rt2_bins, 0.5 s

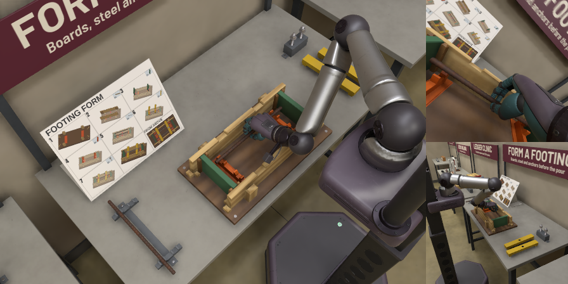R 455 74 899, 41 -1 -91, 91 0 41, 7, tips 15 35 124, 24 57 125, 6 57 126, -10 43 56, -22 42 51. Base. Camera -46 713 2154, 38 -35 -85, -69 -72 -1

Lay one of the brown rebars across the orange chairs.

0 129 128 113 128 128 128 255 127 128 128 128 128 128 128 127 127 128 128 128 128 128 128 128 128 128
